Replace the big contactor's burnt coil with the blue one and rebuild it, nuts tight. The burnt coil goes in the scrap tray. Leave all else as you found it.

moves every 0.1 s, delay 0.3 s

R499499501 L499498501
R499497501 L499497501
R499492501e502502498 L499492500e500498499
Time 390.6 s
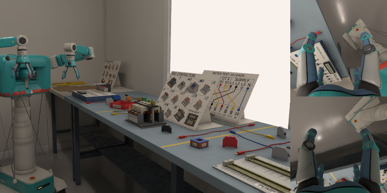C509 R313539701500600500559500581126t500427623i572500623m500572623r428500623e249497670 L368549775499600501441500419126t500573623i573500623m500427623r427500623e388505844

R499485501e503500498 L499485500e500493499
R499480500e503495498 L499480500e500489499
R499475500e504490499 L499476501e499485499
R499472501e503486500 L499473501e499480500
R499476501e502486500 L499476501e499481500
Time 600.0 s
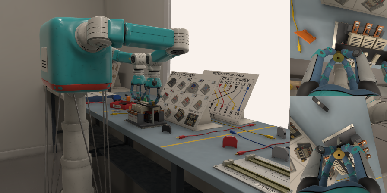C509 R514565612500600500445500583021t500484623i517500623m500518623r483500622e535491546 L494566645500600500595500469021t500517623i518500623m500483623r483500623e450505702

R499498500500556499500 L499498501501556501500t500488495i484501492m500514493r516501492
R499498500500551499500e500502499 L500498500501552501500t500488494i483501491m500515492r517501491
R499498500500532500500 L500498501500532500500i483501491r517501491
R499498500500512500500 L500498501500512500500t500490495i485501493m501513494r514501493
L500498500500502500500t500489495i484501492m501514493r516501492
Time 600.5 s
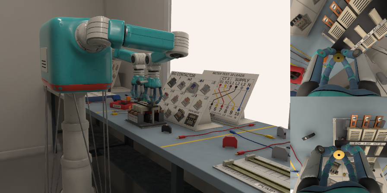C509 R513565612500600500534500594021t500484623i517500623m500518623r482500622e535494545 L494566645500600501532501405021t500517623i518500623m500483623r483500623e452501702

Lt500488494i483501491m501515492r517501491
Rt500508496i487501494m500487494r511501495 Lt500491496i487501494m500512495r513501494
Rt500503499i496500498m500495498r504500498 Lt500497498i495500498m500504498r504500498
Rt500499500i501500500m500501500r499500500 Lt500501500i501500500m500499500r499500500
Rt500498500i502500500m500502500r498500500 Lt500502500i502500500m500498500r498500500
Rt500497500i503500500m500503500r497500500 Lt500503500i503500500m500497500r497500500
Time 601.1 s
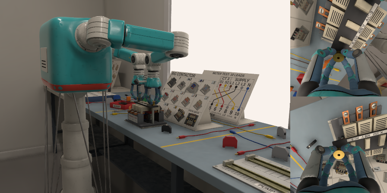C509 R513565612500600500551500586022t500483623i518500623m500519623r482500623e535494545 L494566645500600500513500401022t500518623i518500623m500482623r482500623e452499702

Rt500497500i503500500m500503500r497500500 Lt500503500i504500500m500497500r497500500
Rm500502500 Li503500500
Rt500498500i503500500r499500500 Lt500502500m500499500
R499498500500496500500t500498500 L498499500500496500500m500499500r499500500
R499498500500477500500 L498499500500477500500
R500499500500457500500 L499499499500457499500
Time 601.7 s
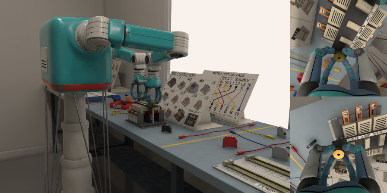C509 R513564612500600500551500586030t500479623i521500624m500522623r478500623e535494545 L495566645500600500513500401030t500522623i522500623m500478623r478500623e452499702

R500499499500447500500 L499498499499447499500
R500498499500445500500 L499498499499445500500
R499498500500445500500e500492503 L499499500500445500500
R499499500500444500500 L499499499500445500500
R499499500500444500500 L499499499499444499500
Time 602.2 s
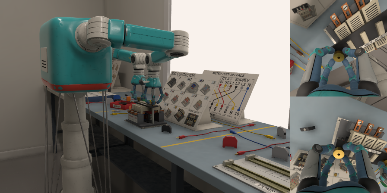C509 R514564612500600500489500599032t500478623i523500623m500523623r478500623e535493545 L494566645500600500570500429031t500523623i522500623m500478623r478500623e451502703

R499499500501445500500 L500499500499444499500
R499499500501445500500 L499498500500445500500
R500499500500444500500 L499498499500445500500
R500498500500444499500e500493502 L500499499500445500500
R499498500500445499500 L500499500499445500500
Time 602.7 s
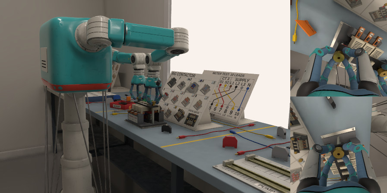C509 R514564612500600500405499531032t500478623i523500623m500523623r478500623e535490546 L494566645500600500594500534031t500523623i522500623m500478623r478500623e449509702

R499498500500445500500 L499499500499444499500
R499499499500445500500 L499499499500444499500
R499499499500445500500 L499499499500445500500e497511495
R499499499500448500500 L500498500499449500500
R499499500500467500500 L500499500500468500500
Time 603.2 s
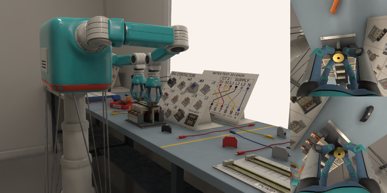C509 R514564613500600500425500434032t500478623i523500623m500523623r478500623e535488547 L494566645500600500518500598031t500523623i522500623m500478623r478500623e447517700

L499499500500488500500
hold
R499498500
L499499499
hold
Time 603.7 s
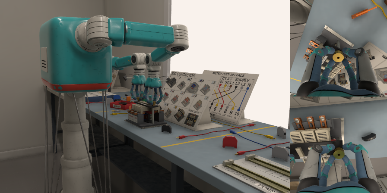C509 R514564612500600500465500406032t500478623i523500623m500523623r478500623e535488547 L495566645500600500468500595031t500523623i522500623m500478623r478500623e446520698

hold
L499499499
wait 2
Rt500504500i495500500m500495500r503500501 Lt500495500i495500500m500504500r505500500
Rt500505500i494500500r504500501 Lm500505500r506500500
Rt500505500m500494500r504500500 Lt500495500i494500500
Rt500505500i494500500m500499500r506500500 Lt500498500i497500500m500505500r505500500
Rt500502499i495500498m500495498r504500498 Lt500497499i496500498m500503499r505500498
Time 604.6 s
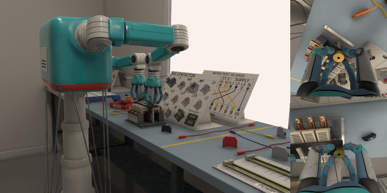C509 R514564613500600500465500406028t500479623i521500624m500521623r479500623e535488547 L495566645500600500469500595028t500520623i521500623m500479623r479500624e446520698

Rt500505497i490500495m500490495r509500496 Lt500492497i489500495m500509496r511500495
Rt500507496i487500493m500486493r512500494 Lt500488494i483500491m500515492r517500491
Rm500487494r511500495 Lt500487493i482500490m500516491r518500490
R499498500500503500500 L499498499500504500500t500488494i483500491r517500491
R499498500500523500500 L499498499500523500500
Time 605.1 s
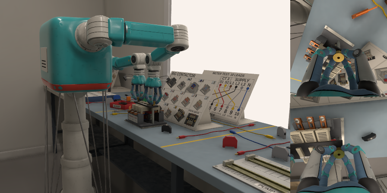C509 R514564613500600500465500406022t500483623i518500623m500519623r483500623e535488547 L495566645500600500469500595022t500518623i518500623m500482623r483500624e446520698

R499498500500544500500e500500500 L499498499500544500500
R499498500500553500500m500487494r511500494 L499498499501553500500
R499498500500554500500m500488495r510500495 L499498499501555500500
R500498499500555500500t500507496i486500493m500486494r512500494 L499498499500555500500
R499498499500556500500t500508496i485500493m500485493r513500494e500501500 L499497499500555500500
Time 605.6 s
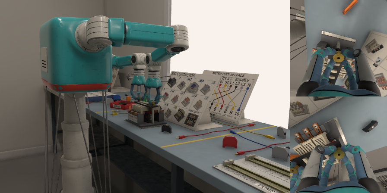C509 R514564613500600500422499438022t500483623i518500623m500518623r483500623e535488547 L495566645500600500523500597021t500517623i518500623m500483622r483500623e448516700

R499498499500555499500i487500494m500486494r512500495 L499497499501555500500
R499498499500555499500t500506497i488500494m500489495r510500495 L499498499501556500500
R499498499500556500500 L498498499500556500500
R499498499500556500500 L498497499500555500500
R499498499500556500500e500503499 L499497499501556500500
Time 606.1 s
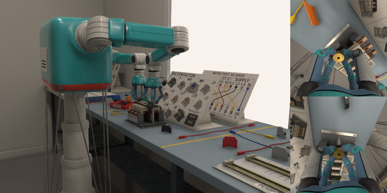C509 R514565612500600500406500535021t500483622i518500623m500518623r483500623e535490546 L494566645500600500595500530021t500517623i518500623m500483622r483500623e450509701

R499498499500555500500 L499498499501556500500
R499498499500555500500 L499497500501555500500
R499498499500556500500 L499497500500555500500
R499498500500556500500e500503499 L499497500500555500500
R499498500500552500500 L499497500501552500500
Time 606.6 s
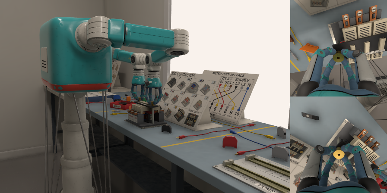C509 R514565612500600500483500599022t500483622i518500623m500518623r483500623e535493545 L494566645500600500574500433021t500517623i518500623m500483622r483500623e451503702

R499498500500532500500 L499497499501533500500
R499498499500511500500
hold
hold
hold
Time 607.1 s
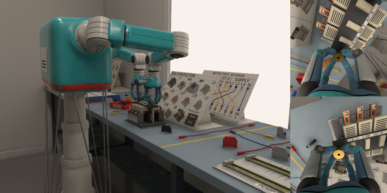C509 R514565612500600500551500586022t500483622i518500623m500518623r483500622e535494545 L494566645500600500513500401021t500517623i518500623m500483622r483500623e452499702

hold
L499496500
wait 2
Rt500505498i491500496m500491496r508500497 Lt500491496i487500495m500511495r513500494
Rt500502499i497500499m500497499r503500499 Lt500497498i496500498m500504498r504500498
Rt500499500i501500500m500501500r499500500 Lt500501500i501500500m500499500r499500500
Rt500498500i502500500m500502500r498500500 Lt500502500i502500500m500498500r498500500
Rt500497500i503500500m500503500r497500500 Lt500503500i503500500m500497500r497500500
Rt500497500 Lt500503500m500497500
Rt500498500 Lr498500500
Rt500498500i502500500m500501500r498500500 Lr497500500
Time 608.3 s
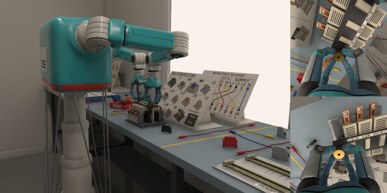C509 R514564612500600500551500586026t500481622i520500623m500521623r481500623e535494545 L494565645500600500513500401026t500520623i520500623m500480623r481500624e452499703

R499498499500497500500m500501500r498500500 L499499499500497500500
R499498500500477500500 L499498499500477500500i501500500
R499498500500456500500t500499501 L499498499500456500500
R499499500500447500500e500494502 L499499500499447500500
R500499500500445500500 L499499500499445500500
R500499500501445500500 L499499499500445500500
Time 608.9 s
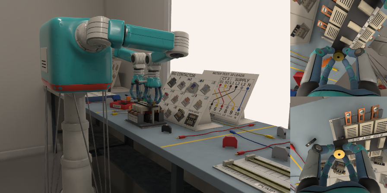C509 R514564612500600500529500596031t500478623i523500623m500522623r478500623e535494545 L494565645500600500536500407031t500522623i522500624m500478623r477500624e452500702

R499499500501445500500 L499499499500445499500
R499498499500444500500 L499499499500445499500
R499498500500444499500e500494502 L499498500500444500500
R499498500501445499500 L500498500499444500500
R499499500500445500500 L500499499499445500500
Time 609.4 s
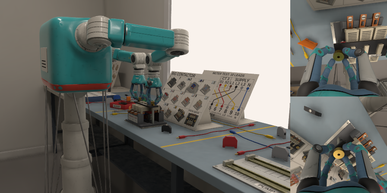C509 R514565612499600500433499574032t500477623i523500623m500523623r478500623e535491545 L494565645500600500599500483031t500522623i523500624m500478623r477500624e450506702

R500499500500445500500 L499499499500445500500
R499498500500444500500e500495501 L499499499500444500500
R499498499500444500500 L499499500500445500500
R499499500501445500500 L500499500500445499500
R499499500501445500500 L500498499500445499500
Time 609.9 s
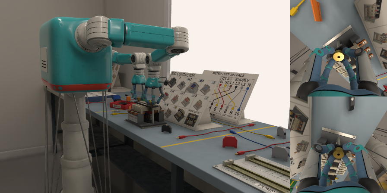C509 R514564612500600500402500480032t500477623i523500623m500523623r478500623e535489546 L494565645500600500564500577031t500522623i523500624m500478623r477500624e448513701

R499499499500448499500e500494501 L499498500500449500500
R499498499500467499500 L499499500500467500500
R499498500
hold
R499499500500500500500
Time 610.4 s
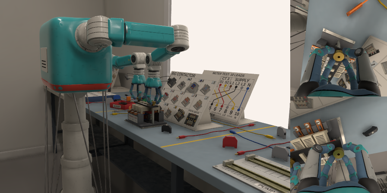C509 R514564612500600500462500407032t500477623i523500623m500523623r478500623e535487547 L494565645500600500473500596031t500522623i523500624m500478623r477500624e447519698

R499499500
hold
hold
hold
L499499500
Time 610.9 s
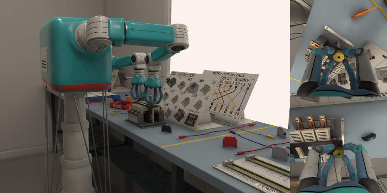C509 R514564612500600500466500406032t500477623i523500623m500523623r478500623e535487547 L494565645500600500469500595031t500522623i523500624m500478623r477500624e447519698

L499500500
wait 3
Rt500506500i494500500m500495500r504500500 Lt500494500i494500500m500505501r506500500
Lm500505501
Rt500506500m500495500r505500500 Lt500494500i494500500m500505500r506500500
Rt500501499m500494499r505500500 Lt500498499i497500499m500503499r503500499
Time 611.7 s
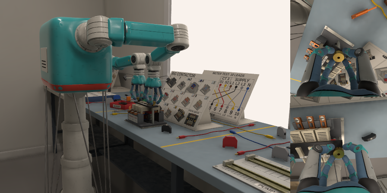C509 R514564612500600500466500406030t500478624i522500623m500522623r478500623e535487547 L494566645500600500469500595030t500521623i522500624m500478623r478500624e447520698

Rt500502499m500498499r501500500 Lt500494497i492500496m500509496r508500496
Rt500507497i491500496m500492496r506500497 Lt500490494i486500492m500515492r514500492
Rt500511495i485500493m500487493r512500494 Lt500487494i483500491m500517491r517500491
Ri486500493m500487494 L500498500t500488494
R499498499500512500500t500509496i487500494r511500495 L500498500500512500500
R499498500500535500500 L499498500500534500500
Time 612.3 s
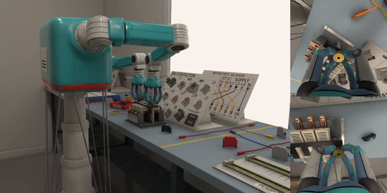C509 R514564612500600500466500406023t500482623i518500624m500519623r482500623e535487547 L494566645500600500469500595022t500517623i518500623m500482623r482500623e447520698

R499498500500550500500 L499498499500550500500
R499498500500554500500 L499498499500554500500
R499498500500555500500e500500500 L499498499500555500500
R499498500500556500500 L499498499501556500500
R499498500500556500500 L499498499501556500500
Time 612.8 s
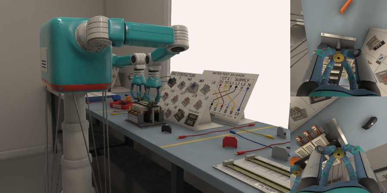C509 R514565612500600500416500445022t500483623i518500623m500518623r482500623e535489547 L494566645500600500532500595021t500517623i517500623m500482623r482500623e448515700

R499498500500555500500t500511495i485500493m500485493r513500494 L499498499500555500500
R499498500500556500500t500512494i483500491m500484492r515500492 L499498500500555500500
R499498500500556500500e500503499 L499498500501555500500
R499498500500555500500m500484492 L499498500501555500500
R499498500500555500500 L499498500501555500500
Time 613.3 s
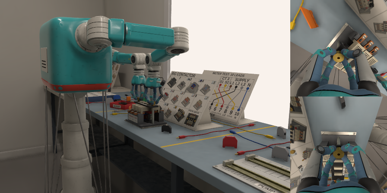C509 R514565612500600500411500545022t500483623i518500623m500518623r483500623e535491546 L494566645500600500598500520021t500517623i517500623m500482623r482500623e450508702

R499498500500556500500e500503499 L499498500500556500500
R499498500500555500500 L499498500500555501500
R499498500500555500500t500510495i485500493m500486493r512500494 L499498500501555500500
R500498500500556500500t500509496i487500494m500488495r511500495 L499498500501556500500
R500498500500543500500i488500494m500489495r510500495e500502499 L499498500501543500500
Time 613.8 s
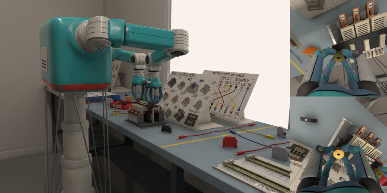C509 R514565612500600500493500600021t500483623i517500623m500518623r483500622e535492545 L494566645500600500567500426021t500517623i517500623m500482623r482500623e451502702

R500498500500521500500 L499498500500521500500
Rt500510495i486500493m500487494r512500494
Rt500511495i484500493m500485493r514500494
Rt500513494i483500491m500484492r515500492
hold
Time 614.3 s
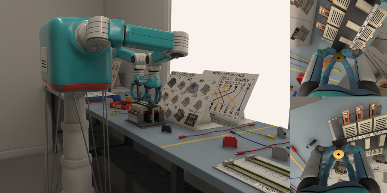C509 R514565612500600500551500586022t500483623i518500623m500518623r482500622e535494545 L494566645500600500513500401021t500517623i517500623m500482623r483500623e452499702

hold
Rt500512494 L499497500
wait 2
Rt500506498i491500497m500492497r508500497 Lt500494498i492500497m500508497r508500497
Rt500501500i499500500m500499500r501500500 Lt500499500i499500500m500501500r501500500
Rt500498500i501500500m500501500r499500500 Lt500502500i501500500m500499500r499500500
Rt500498500i502500500m500503500r497500500 Lt500503500i503500500m500497500r497500500
Rt500497499i503500499m500504499r496500499 Lt500503499i503500499m500497499r497500499
hold
R499499499m500502500r499500500 L499499500m500498500
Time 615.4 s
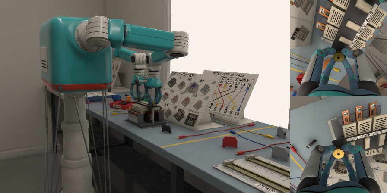C509 R514564612500600500551500586026t500480624i520500624m500519623r481500623e535494545 L494566645500600500514500401026t500520624i520500624m500481624r480500623e452499703

Rt500499500i502500500 Lt500501500
R499499499500488500500t500499500r500500501 L499499500500488500500i501500500
R499499499500466500500 L499499500500466500500m500499500r499500500
R499499500500450500500r499500500 L499499499500450500500
R499499500501446500500r499500500 L499499499499445500500
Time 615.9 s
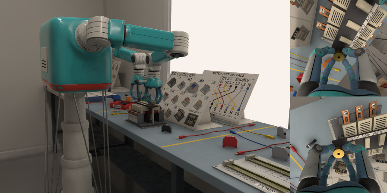C509 R514565612500600500545500589031t500478623i522500623m500522623r478500623e535494545 L494566645500600500520500402030t500522623i522500623m500478623r478500623e452499703

R499498500501445500500 L499498499499445499500
R499498499500445499500e500492503 L499498499500445499500
R499499499500444499500 L499499499500444500500
R499499500500444500500 L499499500499444500500
R499499500500445500500 L499499500499445500500
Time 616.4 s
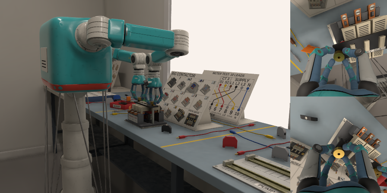C509 R514565612500600500450500587031t500477623i523500623m500522623r477500623e535491546 L494566645500600500593500463031t500522623i522500623m500477623r478500623e450504702

R499498500500445500500 L499499499500445500500
R499498500500445500500 L500499499500445500500
R499499500500445499500e500495501 L500498500500445500500
R499499500501444499500 L499498500499445500500
R499498500500445500500 L499499500499445499500
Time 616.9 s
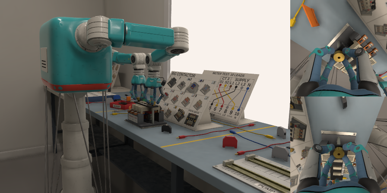C509 R514564612500600500400500501031t500477623i523500623m500522623r477500623e535490546 L494566645500600500579500562031t500522623i522500623m500477623r478500623e449511701

R499499499500445500500 L499499499500445500500e497511497
R499499499500444500500 L500499499500445500500
R499499499500457500500 L500499500500457500500
R499498500500479500500e500495501 L499499500500479500500
R499498500
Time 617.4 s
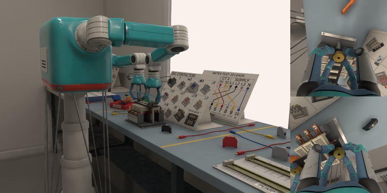C509 R514565612500600500449500414031t500477623i523500623m500522623r477500623e535488547 L495566645500600500487500599031t500522623i522500623m500477623r478500623e447517699

hold
L499498499500500500500
hold
hold
hold
hold
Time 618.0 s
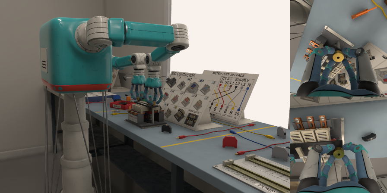C509 R514565612500600500466500406031t500477623i523500623m500522623r477500623e535487547 L495566645500600500468500595031t500522623i522500623m500477623r478500623e447519699

R500499500
L500500499
R499499500
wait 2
Rt500505500i495500500m500495500r504500500 L499498500t500496500i496500500m500505500r504500500
hold
Rt500505500i495500500m500495500r504500500 Lt500495500i496500500m500505500
Rt500505500i495500500m500500499r505500500 Lt500495500i496500500m500505500r504500500
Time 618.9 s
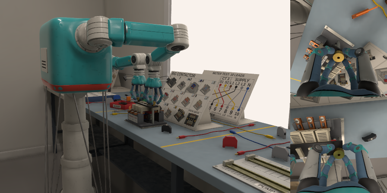C509 R514565613500600500465500406031t500478623i523500623m500522623r477500623e535487547 L495566645500600500469500595031t500522623i522500623m500477623r478500623e447519699

Rt500501500i499500500r505500500 Lt500501500i501500500m500501500r504500501
Rt500504498i494500497m500492497r505500498 Lt500501500
Rt500507496i488500494m500485494r511500494 Lt500496498i495500498m500506497r503500498
Rt500508496i487500494r511500494 Lt500491496i488500495m500512494r509500494
Ri488500495m500487495 Lt500490496i486500495m500514494r511500494
Ri489500495 Li488500495
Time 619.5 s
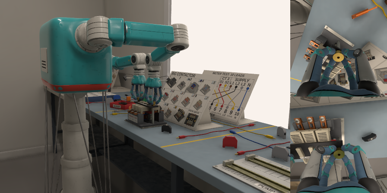C509 R514565613500600500465500406023t500483623i518500623m500519623r482500623e535487547 L495566645500600500469500595024t500519623i520500623m500481624r482500624e447519699

R499499500500512500500 L499498499500512500500
R499499500500534500500 L499498499500535500500m500513494
R499499499500550500500 L499499499500550500500t500491496
R499499499500555500500t500508496i487500494m500486494r512500494 L498499499500554500500
R499499499500556500500i486500493m500485493r513500493 L498498499501556500500t500490496i487500494m500514494r511500495
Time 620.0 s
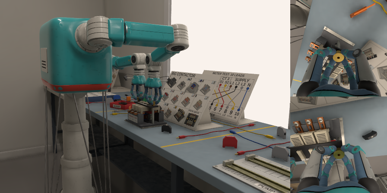C509 R514565613500600500445500417022t500483623i517500623m500519623r482500623e535488547 L495566645500600500492500600021t500517623i518500623m500483623r483500622e447517699

R499499499500556500500e500501499 L498498499501556500500
R499499499500555500500t500509496r513500494 L498498500500555500500t500489495i486500493m499515492r513500494
R499499499500555500500 L498498500500555500500t500488494i484500492m499517491r514500493
R499498499500555500500t500507497i489501495m500488495r510501496 L498499500501555500500m499517491
R499499500500555500500i488501495m500487495r511501495e500504499 L498498500501555500500m499516492
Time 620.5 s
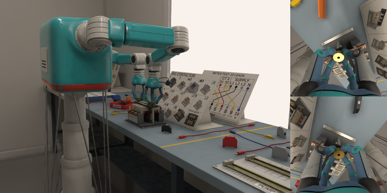C509 R514565612500600500400500505022t500483623i517500623m500518623r482500622e535489546 L494566645500600500582500558021t500517623i518500623m500483623r483500623e449510701

R499499500500555500500t500508496 L498498500500555500500t500488494m499517492
R499499500500556500500i487501494m500486494r512501494 L498498500500556500500m499516492
R498499500500556500500t500509496i485501493m500485493r514501494e500503499 L498498500501556500500m499516491
R498499500500556500500t500511495i484501492m500483492r515501493 L498498500501556500500m499516491
R498499500500556500500 L499498501500555500500m499517492
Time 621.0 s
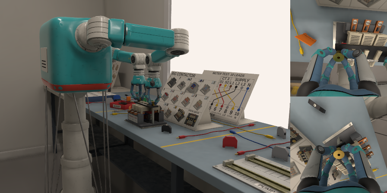C509 R514565612500600501454499589022t500483623i517500623m500518623r482500622e535492545 L494566645500600500591500459021t500517623i518500623m500483623r483500622e450504702

R499499500500555500500 L499498501500555500500m498516492
R499499500500543500500 L499498500501543500500m498516492
R499499500500521500500t500509496i487501494m500486494r513501494e500500500 L499498500501521500500t500487494m498517492r513500494
Lm498517492
Rt500510495i486501493m500485493 Lm498517491
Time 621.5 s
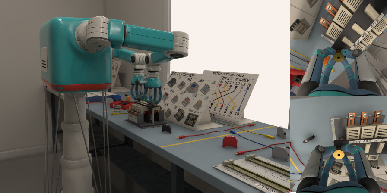C509 R513565612500600501547499588021t500483623i517500623m500518623r482500623e535495545 L494566645500600500518500402021t500517623i518500623m500483623r483500622e452499703

R499499500500500500500i485501493r514501493 L499498501500500500500m498517491
Rt500509496i487501494m500486494r513501494 Lm498517491
Lm498517491
Rt500505498i493500497m500493497r507500497 Lt500493497i492500496m499509496r507500497
Rt500501500i499500500m500499500r501500500 Lt500499500i499500500m500501500r501500500
Rt500499500i501500500m500501500r499500500 Lt500502500i501500500m500498500r499500500
Rt500497500i503500500m500503500r497500500 Lt500503500i502500500m500497500r497500500
Rt500496500i504500500m500503500r497500500 L499499500t500503499i503500499m500496499r496500499
Lm500497500r497500500
Rt500498500 Lt500502500i502500500
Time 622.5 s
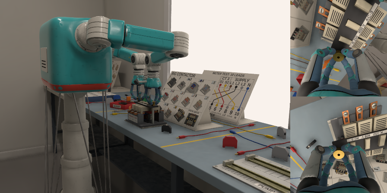C509 R513565612500600501551499586024t500482623i519500623m500520624r480500623e535494545 L494566645500600500513500401024t500519624i520500623m500481624r482500623e452499703

Rt500499500 Lm500498500
R499498499500488500500 L499498499500488500500t500501500r499500500
R499498500500466500500t500499500 L499498499500466500500r499500500
R500498500500450500500 L499499499499450500500
R500499500500445500500 L499499500499445500500
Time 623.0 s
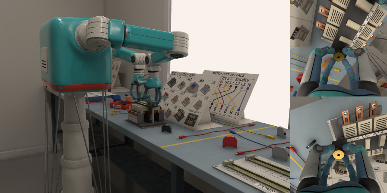C509 R513565612500600501549499587031t500478623i522500623m500522624r478500623e535494545 L494566645500600500515500401031t500522623i522500623m500478623r479500623e452499703

R500499500500444499500r499500500 L500499500500444500500
R500499500500444499500e500492503 L500499499500444500500
R499498499500445500500 L499498499500445499500
R499498500500445500500 L499499499500445499500
R499499500500445500500 L499499499500445500500
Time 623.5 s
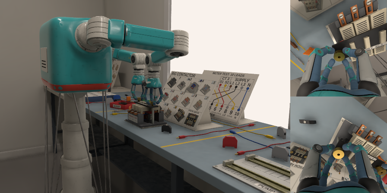C509 R514565612500600500459500591031t500477623i522500623m500522624r478500623e535492546 L494566645500600500589500454032t500523623i522500623m500477623r478500623e450504702

R500499500500444499500 L499499499499444500500
R500499500500445499500 L500499500499445500500
R499498500500444500500e500494501 L499499500500445500500
R499498500500445500500 L499498499500445500500
R499498499500445500500 L500498499500444500500
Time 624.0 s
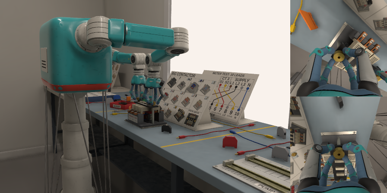C509 R514565612500600500402500521031t500477623i522500623m500522624r477500623e535490546 L494566645500600500590500544032t500523623i522500623m500477623r478500623e449509702

R498499499500444500500 L500499500499444500500
R499499500500444499500 L500499500499445499500
R499499500500457499500e500495502 L499499500500457499500e497508498
R499498499500479500500 L499499500500479500500
R499498499 L499498500
